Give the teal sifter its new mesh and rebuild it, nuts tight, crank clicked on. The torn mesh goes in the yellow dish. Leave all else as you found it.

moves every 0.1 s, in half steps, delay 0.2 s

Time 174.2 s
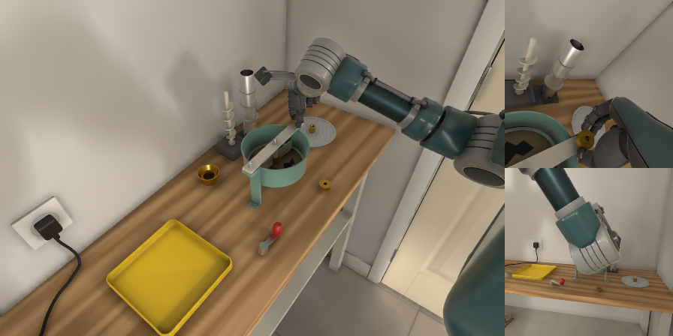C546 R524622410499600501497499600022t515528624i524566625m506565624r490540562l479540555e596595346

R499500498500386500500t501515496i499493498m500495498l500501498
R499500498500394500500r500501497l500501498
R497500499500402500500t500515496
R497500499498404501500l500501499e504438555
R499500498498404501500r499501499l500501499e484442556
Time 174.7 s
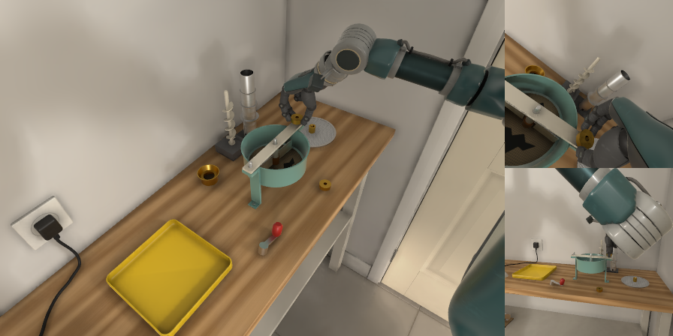C546 R523622411500600501417500555022t516528624i524565625m506564624r490540558l479541552e615579358

R500500500500402500500
R499500498500394500500
R498500496499386498500t498514496i498492498r500502499
R497500495499380498500
R499498494499380498500t498511497i499493498m500496499r500501500
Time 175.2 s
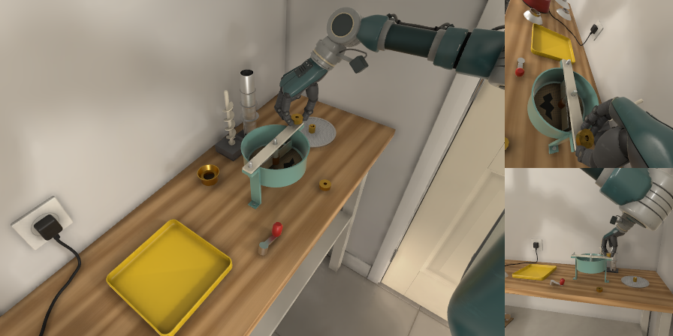C546 R522621410499600501406500466021t517529624i524566625m506564624r490542556l478542551e607569370

R499498494501380497500t499504499i500497500m500499500r500499500
R501498493501390497500t501500500i500501500m500501500
R499498494499468498500t501499500m500501500r500499500
R500498496499562498500t500499500i500502500m500502500e546512494
R503500496500608500500t499499500i500502500m500502500
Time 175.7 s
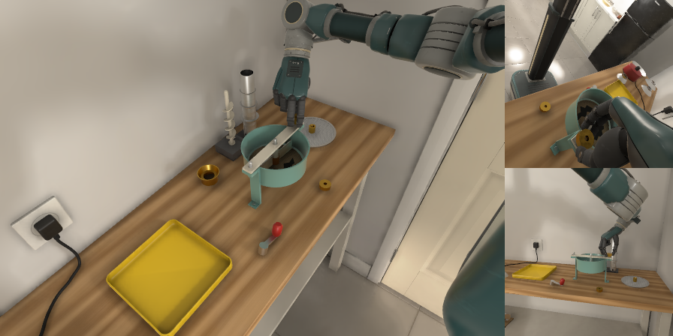C546 R522621410498600500486500401023t517528624i524566626m505565624r490542556l478542551e579564378

R504500498499618503500
R501500497499618503500t500499500i500501500
R499498498501618502500
R499498498501612502500e592494468
R497498495499604503500m500501500r500499502l500499502e567506465
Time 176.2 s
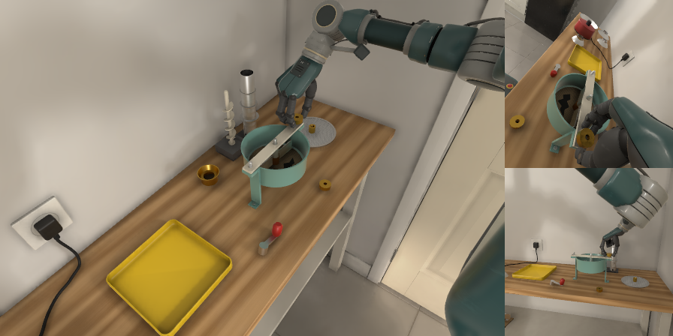C546 R523621411499600500416500446028t517526625i524569626m505567625r490542556l478542551e602569372

R496498493500598504500t499499500r500499503l500499503e532550445
R496500493502596504500m501501501r500499503l500499503e505576432
R500500496501600502500m501501501r500499506l501498505e488572438
R500500496500606500500
R501500497502612499500t499504500i499497500m500497500r500500506l501499505
